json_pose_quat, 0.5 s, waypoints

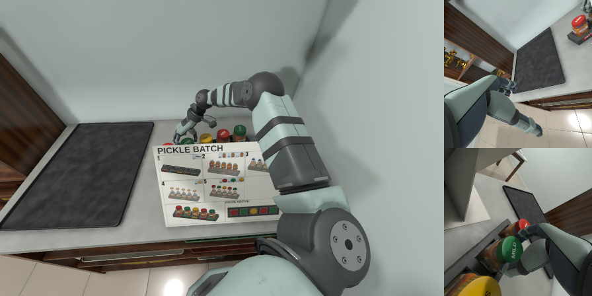R 591 -242 116, 0 1 -100, 28 96 1, 58, tips 13 3 105, 20 74 105, 5 74 105, -8 33 55. L 379 228 321, 0 0 -100, -100 0 0, 81, tips 13 10 103, 18 -89 104, 3 -89 105, -11 -90 102. Base. Head -39 49. Camera 115 -49 641, 51 -41 -75, -63 -78 0
{"right": {"position": [0.591, -0.242, 0.116], "rotation": [0.000, -0.139, -0.990, -0.005], "gripper": 0.058, "thumb": [0.013, 0.003, 0.105], "index": [0.020, 0.074, 0.105], "middle": [0.005, 0.074, 0.105], "ring": [-0.008, 0.033, 0.055]}, "left": {"position": [0.379, 0.228, 0.321], "rotation": [0.000, 0.706, -0.708, 0.000], "gripper": 0.081, "thumb": [0.013, 0.010, 0.103], "index": [0.018, -0.089, 0.104], "middle": [0.003, -0.089, 0.105], "ring": [-0.011, -0.090, 0.102]}, "base": [0.000, 0.000, 0.000], "head": [-0.676, 0.849]}

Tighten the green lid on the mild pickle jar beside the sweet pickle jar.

{"right": {"position": [0.591, -0.243, 0.116], "rotation": [0.000, -0.155, -0.988, -0.005], "gripper": 0.034, "thumb": [0.014, 0.028, 0.102], "index": [0.019, 0.059, 0.104], "middle": [0.005, 0.060, 0.103], "ring": [-0.008, 0.034, 0.053]}, "left": {"position": [0.379, 0.229, 0.321]}, "head": [-0.674, 0.849]}
